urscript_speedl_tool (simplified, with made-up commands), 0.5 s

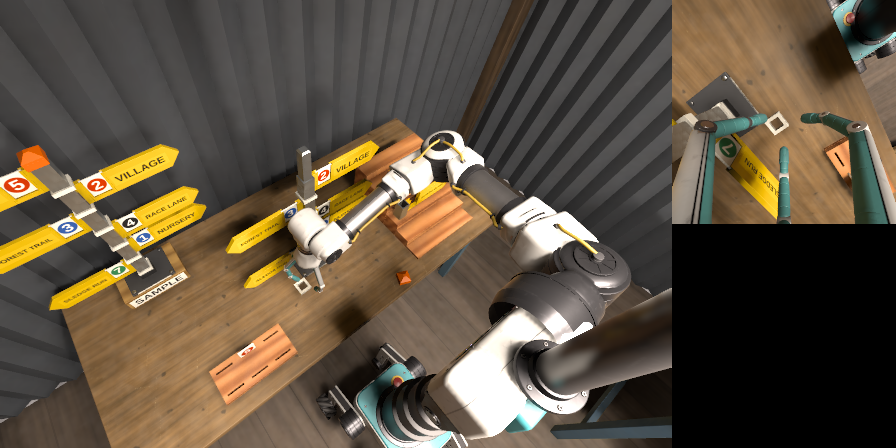R -50 998 430, -2 100 -2, -45 -3 -89, 59, tips 0 -36 200, 31 18 200, -31 18 200. Base. Camera 1104, 3 84 53, 100 -3 0

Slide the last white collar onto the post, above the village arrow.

speedl(in_tool([-0.007, 0.008, 0.076, 0.03, 0.01, -0.11]), a=5)
rq_move(168)
set_thumb([0.000, 0.000, 0.000])
set_index([0.000, 0.000, 0.000])
set_middle([0.000, 0.000, 0.000])
set_base([0.000, 0.000, 0.000])
